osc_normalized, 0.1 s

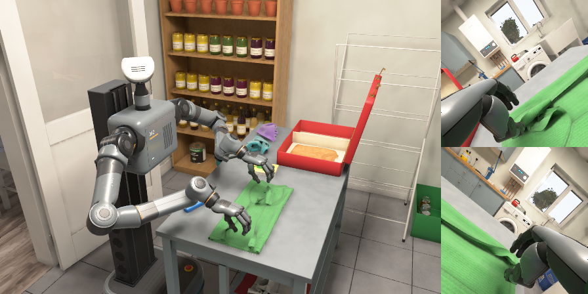R 560 -166 859, 37 -1 -93, 93 0 37, 33, tips 17 22 124, 26 71 125, 6 72 125, -15 72 121. L 537 157 885, 39 -2 -92, -92 2 -39, 35, tips 17 -21 123, 26 -73 125, 6 -73 124, -15 -73 121. Base. Camera 972 -1215 1748, -38 81 -44, 91 42 -2

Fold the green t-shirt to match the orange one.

[-0.022, -0.006, 0.034, -0.011, 0.044, 0.004, 0.29, 0.000, 0.000, 0.000, 0.000, 0.000, 0.000, 0.000, 0.000, 0.000, -0.001, 0.006, 0.000, 0.000, -0.013, 0.033, -0.009, 0.039, -0.014, 0.23, 0.000, 0.000, 0.000, 0.000, 0.000, 0.000, 0.000, -0.006, 0.000, -0.001, -0.006, 0.000, 0.000, 0.000, 0.000]
